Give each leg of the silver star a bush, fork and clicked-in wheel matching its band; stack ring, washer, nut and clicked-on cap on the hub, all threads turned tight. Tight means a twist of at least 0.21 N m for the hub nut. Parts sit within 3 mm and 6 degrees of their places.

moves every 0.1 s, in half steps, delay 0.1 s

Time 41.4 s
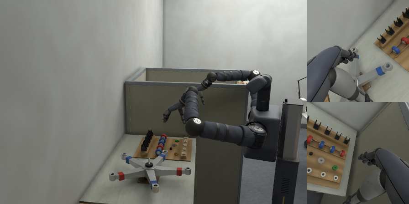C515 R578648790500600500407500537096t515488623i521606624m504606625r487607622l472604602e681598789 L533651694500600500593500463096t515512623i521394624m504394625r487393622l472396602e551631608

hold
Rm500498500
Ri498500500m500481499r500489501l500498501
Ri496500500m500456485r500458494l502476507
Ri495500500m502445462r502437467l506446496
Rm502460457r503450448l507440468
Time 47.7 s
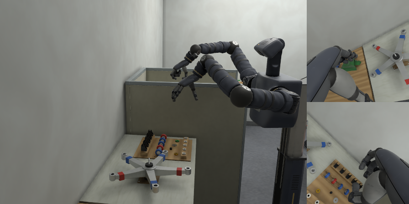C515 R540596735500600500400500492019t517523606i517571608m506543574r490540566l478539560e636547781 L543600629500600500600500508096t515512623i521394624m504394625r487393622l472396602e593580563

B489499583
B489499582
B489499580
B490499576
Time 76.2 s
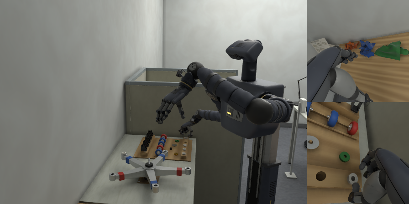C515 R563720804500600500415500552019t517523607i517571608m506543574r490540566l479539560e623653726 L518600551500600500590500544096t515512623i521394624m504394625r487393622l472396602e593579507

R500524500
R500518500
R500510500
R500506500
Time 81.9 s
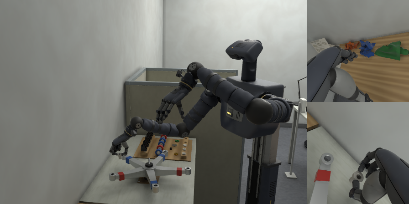C515 R448692648500600500400500492010t518529608i518563606m506545563r490543556l478542551e542663684 L518600551500600500590500544096t515512623i521394624m504394625r487393622l472396602e593579507

R465530416
R476536446
R487534470
R495522491
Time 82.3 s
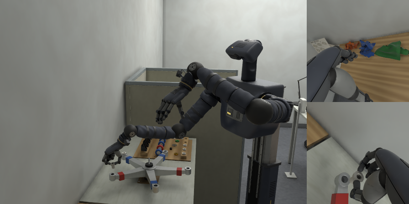C515 R442699635500600500400500492010t516529608i519563606m506545563r490543556l478542551e537660674 L518600551500600500590500544096t515512623i521394624m504394625r487393622l472396602e593579507

R501508498
hold
hold
R501506498499494497500
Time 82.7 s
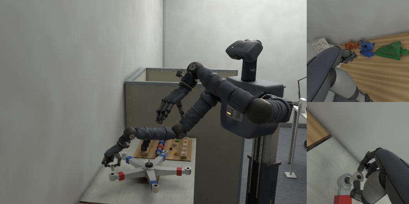C515 R442700635500600500400500492010t516529608i519563606m506545563r490543556l478542551e538661673 L518600551500600500590500544096t515512623i521394624m504394625r487393622l472396602e593579507

R502514496497490497500
R501518498t504525487
R502520501499498497500
R503522499
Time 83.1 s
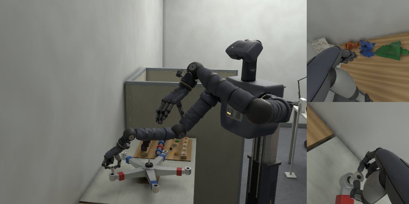C515 R442704635502600499401502487010t517529608i519563606m506545563r490543556l478542551e537660674 L518600551500600500590500544096t515512623i521394624m504394625r487393622l472396602e593579507

R501520498
R500522500
R502524501
R504524500
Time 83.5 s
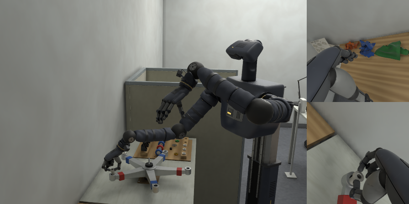C515 R442706634502600498401501487009t517530606i519563606m506545563r490543556l478542551e537660673 L518600551500600500590500544096t515512623i521394624m504394625r487393622l472396602e593579507

Rt502523490i504477483
R504522500
hold
hold
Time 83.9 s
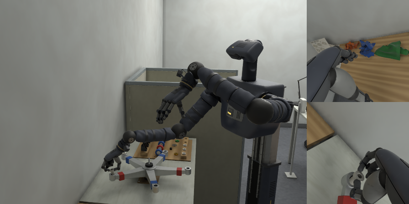C515 R441706634501600498401501487009t516530605i519564606m506545563r490543556l478542551e537660673 L518600551500600500590500544096t515512623i521394624m504394625r487393622l472396602e593580507

R504518500502500490500
R504516500504500486500
R506516501502500501500
R511514500499500517500
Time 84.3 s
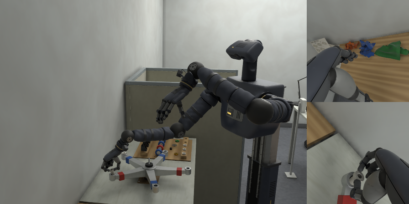C515 R441706634504600499401504487009t516531605i519564606m506545563r490543556l478542551e536659672 L518600551500600500590500544096t515512623i521394624m504394625r487393622l472396602e593580507

R512514503498500519500
hold
R504516500501500494500
R501518498502500486500
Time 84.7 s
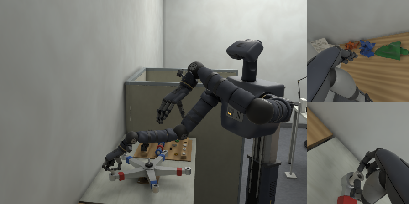C515 R442706634496600497401496487009t516531605i519564606m506545563r490543556l478542551e539662674 L519600551500600500590500544096t515512623i521394624m504394625r487393622l472396602e593579507

R503516499503500488500
hold
R506516501502498496500t505522491i505476482
hold
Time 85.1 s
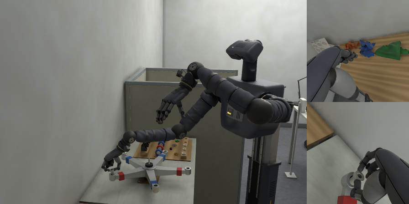C515 R442706634501600498401500487009t516531605i519564606m506545563r490543556l478542551e538661673 L518600551500600500590500544096t515512623i521394624m504394625r487393622l472396602e593579507

hold
R503516499502500490500
R502516501500500485500
R504514502492502494500
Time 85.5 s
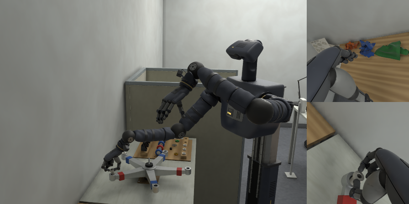C515 R441706634505600499401504487009t518530606i518564606m506545563r490543556l478542551e537660673 L518600551500600500590500544096t515512623i521394624m504394625r487393622l472396602e593579507

R508514506484502506500
R511512505495500515500
R511514500512500516500
R508514497523500503500
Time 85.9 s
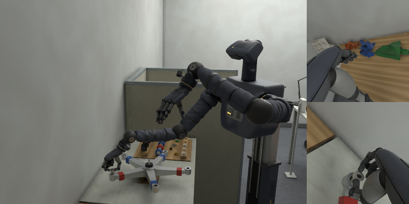C515 R442706634498600494401497487009t519530606i518564606m506545563r490543556l478542551e539661674 L518600551500600500590500544096t515512623i521394624m504394625r487393622l472396602e593579507

R504516495524500491500
R503516499507500490500
R505514504490500493500
R505512509489500495500
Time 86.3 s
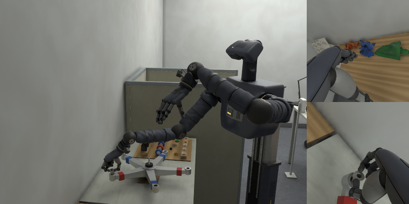C515 R441706634500600502401501487009t519531606i518564606m506545563r490543556l478542551e537660672 L518600551500600500590500544096t515512623i521394624m504394625r487393622l472396602e593579507

Rt501523490
hold
hold
R505514504501500492500
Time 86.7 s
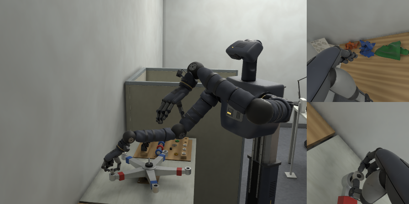C515 R441706634501600499401501487009t519531606i518564606m506545563r490543556l478542551e537660673 L518600551500600500590500544096t515512623i521394624m504394625r487393622l472396602e593579507

R503514503501500487500
R506514505500500500500
R511514505499500517500
R511514505499502517500
